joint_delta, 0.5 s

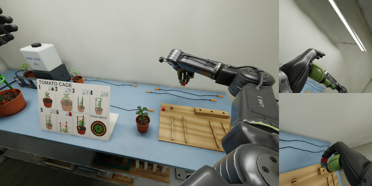R joints 92 68 -92 83 49 -101 85, 467 -577 1017, -19 -12 -97, 20 -98 8, 13, tips 15 33 124, 21 59 126, 3 62 128, -10 41 66, -21 39 60. L joints 53 17 1 116 92 -66 66, 400 74 1380, -33 -94 7, -90 29 -34, 96, tips 15 12 123, 21 -106 124, 4 -106 125, -13 -107 122, -28 -104 102. Torso joints 444. Base. Head -30 40. Camera 97 -45 1423, 66 -38 -64, -50 -87 0

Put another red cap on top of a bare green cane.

R554426515571513490418487t500506498i500498499m500497499l499500499 L504500499499499500503500 T498
